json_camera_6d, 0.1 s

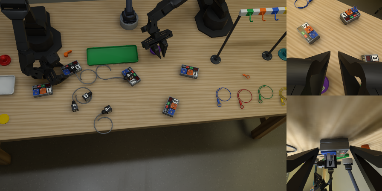R -386 -121 1537, 59 -6 81, -51 -80 31, 66. L 86 -191 1503, 23 76 61, -84 47 -26, 16. Camera 1412, 7 -40 -92
{"right": {"position": [-0.386, -0.121, 1.537], "rotation": [-0.629, 0.594, 0.502, -0.511, -0.802, 0.309], "gripper": 0.066}, "left": {"position": [0.086, -0.191, 1.503], "rotation": [0.489, 0.455, -0.744, -0.841, 0.472, -0.265], "gripper": 0.016}}

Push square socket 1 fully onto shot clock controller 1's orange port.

{"right": {"position": [-0.388, -0.119, 1.520], "rotation": [-0.627, 0.596, 0.502, -0.510, -0.801, 0.315], "gripper": 0.066}, "left": {"position": [0.086, -0.191, 1.503], "rotation": [0.489, 0.454, -0.745, -0.841, 0.472, -0.264], "gripper": 0.016}}
